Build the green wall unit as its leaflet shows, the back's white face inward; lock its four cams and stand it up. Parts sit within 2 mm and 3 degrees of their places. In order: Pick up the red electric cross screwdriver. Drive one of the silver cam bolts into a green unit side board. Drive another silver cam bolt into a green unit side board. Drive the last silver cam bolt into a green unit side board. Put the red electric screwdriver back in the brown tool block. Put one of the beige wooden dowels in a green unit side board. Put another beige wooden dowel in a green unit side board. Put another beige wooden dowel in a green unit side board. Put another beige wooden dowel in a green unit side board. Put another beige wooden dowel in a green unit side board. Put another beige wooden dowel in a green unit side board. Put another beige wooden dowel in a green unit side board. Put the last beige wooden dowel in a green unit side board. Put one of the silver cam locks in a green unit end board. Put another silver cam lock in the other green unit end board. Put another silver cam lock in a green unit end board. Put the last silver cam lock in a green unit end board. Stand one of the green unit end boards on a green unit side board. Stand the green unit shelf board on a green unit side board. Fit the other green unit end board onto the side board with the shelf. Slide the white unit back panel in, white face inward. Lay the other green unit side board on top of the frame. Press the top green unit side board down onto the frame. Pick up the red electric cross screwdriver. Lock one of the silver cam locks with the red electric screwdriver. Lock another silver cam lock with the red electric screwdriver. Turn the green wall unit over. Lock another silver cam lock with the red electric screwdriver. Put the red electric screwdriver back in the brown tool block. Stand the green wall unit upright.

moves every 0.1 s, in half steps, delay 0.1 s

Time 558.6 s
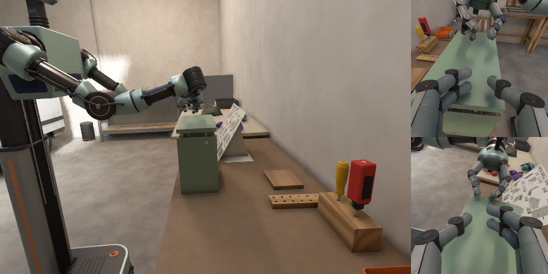C514 R480530510485545588595483524020t500481645i512518647m488518647e410520453 L479538537508538408400500492021t500520646i512481647m488482647e395525580

R494518500508522523500
R494528500505512514500
R496534500502504506500
R498524500
hold
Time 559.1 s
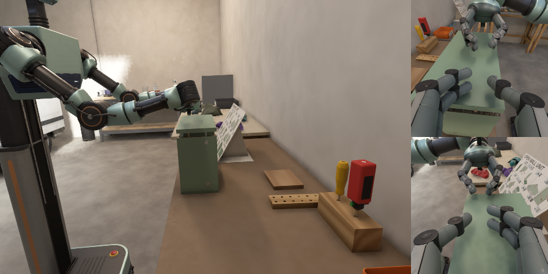C514 R479536510493538592600500508021t500480645i512519647m488519647e405527451 L479538537508538408400500491021t500520646i512481647m488482647e395525580

hold
hold
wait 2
R498500500
hold
hold
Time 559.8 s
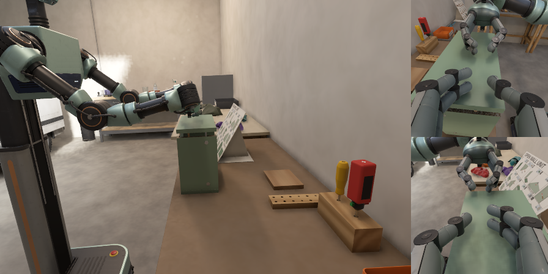C514 R480538510492537592600500508021t500480645i512519647m488519647e405527451 L479538537508538408400500491021t500520646i512481647m488482647e395525580

hold
R496508500 L496508500
R496520500 L496520500
R496526500 L498526500
R498524500 L498524498
R498528500 L496528498
